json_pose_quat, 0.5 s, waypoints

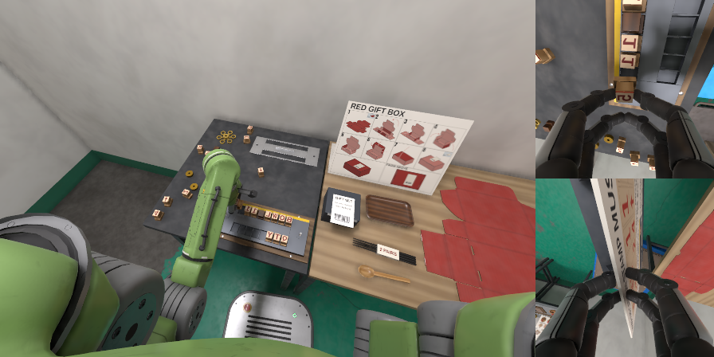R -18 -672 1117, -10 -36 -93, 98 14 -16, 0, tips 18 -7 146, 18 7 146, -18 7 146, -18 -6 146. L 428 184 909, 18 9 -98, -98 11 -17, 18, tips 18 16 147, 18 -18 147, -18 -6 143, -18 6 143. Base. Head 8 55. Camera 102 7 1541, 57 8 -82, 14 -99 0
{"right": {"position": [-0.018, -0.672, 1.117], "rotation": [0.080, 0.634, 0.749, -0.172], "gripper": 0.000, "thumb": [0.018, -0.007, 0.146], "index": [0.018, 0.007, 0.146], "middle": [-0.018, 0.007, 0.146], "ring": [-0.018, -0.006, 0.146]}, "left": {"position": [0.428, 0.184, 0.909], "rotation": [0.097, -0.668, 0.738, -0.025], "gripper": 0.018, "thumb": [0.018, 0.016, 0.147], "index": [0.018, -0.018, 0.147], "middle": [-0.018, -0.006, 0.143], "ring": [-0.018, 0.006, 0.143]}, "base": [0.000, 0.000, 0.000], "head": [0.140, 0.959]}

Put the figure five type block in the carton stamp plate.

{"right": {"position": [-0.018, -0.672, 1.119], "rotation": [0.078, 0.634, 0.749, -0.175], "gripper": 0.001, "thumb": [0.018, 0.018, 0.130], "index": [0.018, -0.028, 0.122], "middle": [-0.017, -0.027, 0.124], "ring": [-0.017, 0.031, 0.118]}, "left": {"position": [0.428, 0.180, 0.885], "rotation": [0.095, -0.667, 0.739, -0.031], "gripper": 0.004, "thumb": [0.018, 0.002, 0.141], "index": [0.018, 0.004, 0.138], "middle": [-0.018, 0.003, 0.138], "ring": [-0.018, -0.002, 0.139]}}
